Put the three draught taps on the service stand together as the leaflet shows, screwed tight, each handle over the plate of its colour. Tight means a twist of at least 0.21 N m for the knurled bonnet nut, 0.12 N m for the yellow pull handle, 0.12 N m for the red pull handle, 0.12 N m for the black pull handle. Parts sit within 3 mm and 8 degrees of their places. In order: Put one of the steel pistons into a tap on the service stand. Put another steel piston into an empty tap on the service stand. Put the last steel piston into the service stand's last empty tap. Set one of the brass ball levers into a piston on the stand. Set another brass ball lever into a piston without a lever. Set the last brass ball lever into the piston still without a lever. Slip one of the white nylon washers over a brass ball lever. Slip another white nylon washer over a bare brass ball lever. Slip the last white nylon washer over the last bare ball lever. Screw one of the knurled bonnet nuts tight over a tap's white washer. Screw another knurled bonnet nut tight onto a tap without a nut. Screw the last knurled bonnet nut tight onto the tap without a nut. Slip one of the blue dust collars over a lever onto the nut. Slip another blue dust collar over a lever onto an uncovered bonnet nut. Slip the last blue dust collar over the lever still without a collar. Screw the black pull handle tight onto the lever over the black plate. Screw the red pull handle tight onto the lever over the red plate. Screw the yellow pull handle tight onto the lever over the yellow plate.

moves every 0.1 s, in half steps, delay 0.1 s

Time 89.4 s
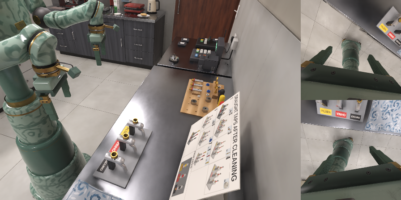C537 R430599364500600500504500400110e366552330 L445595452500600501503501400110e378555474

hold
Le504500509
Le511500525
Le513498533
L499498502
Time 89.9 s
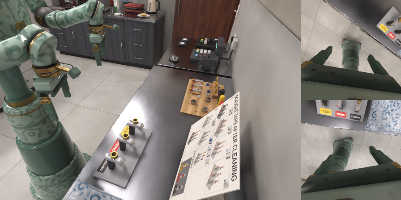C537 R430599364500600500504500400110e366552330 L445595452500600501503501400110e378555476

hold
hold
hold
B501501497
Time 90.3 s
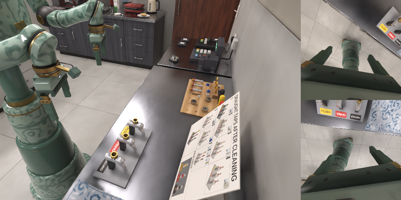C537 R430599364500600500504500400110e366552330 L445595452500600501503501400110e379554479

B502505490
B503509481
B505513472
B507516463
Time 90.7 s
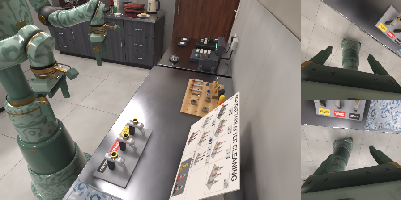C537 R428599364500600500500500400110e364552332 L447595450500600501499501400110e382554480

B508519455
B510523448
B512526442
B513529435
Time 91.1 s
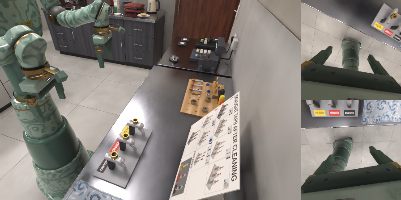C537 R422599361500600500486500401110e355552338 L453595445500600501485501401110e392554483

R501498503 B514531429
B515533425
B516535421
B517536419
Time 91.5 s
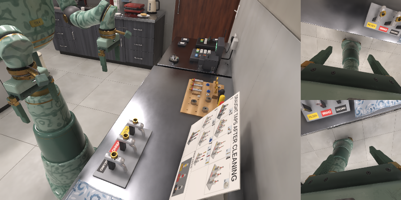C537 R414599360500600500465500406110e343552351 L461595435501600501465501406110e409554485

B517537417
B517537416
B518536416
B518536417
